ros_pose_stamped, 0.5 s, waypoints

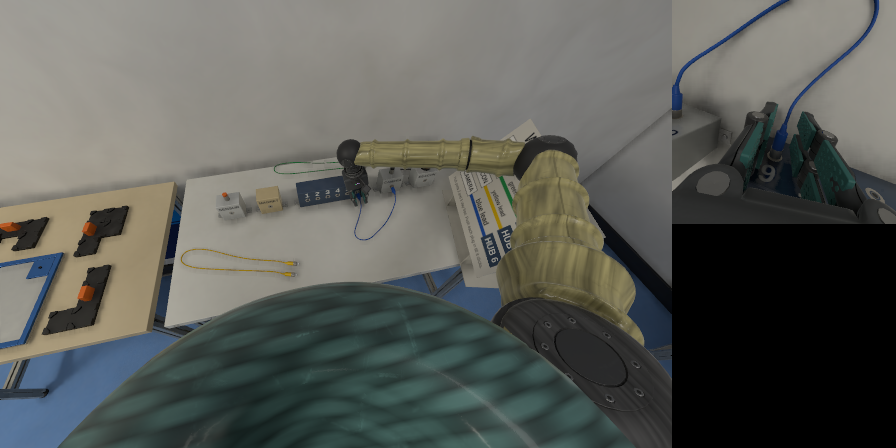R 690 -250 50, 0 -20 -98, 3 98 -20, 28. Base. Head -14 57. Camera 119 -18 797, 53 -13 -84, -24 -97 0
pose: {position: {x: 0.6901, y: -0.2501, z: 0.0501}, orientation: {x: 0.013, y: 0.995, z: -0.103, w: 0.002}}
gripper: {position: 0.0276}
base: {forward: 0.0000, left: 0.0000, turn_left: 0.000}
head: {pan: -0.240, tilt: 0.993}

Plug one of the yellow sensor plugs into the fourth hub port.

pose: {position: {x: 0.6721, y: -0.2247, z: 0.0862}, orientation: {x: -0.026, y: 0.996, z: -0.082, w: 0.030}}
base: {forward: 0.0001, left: 0.0000, turn_left: 0.000}
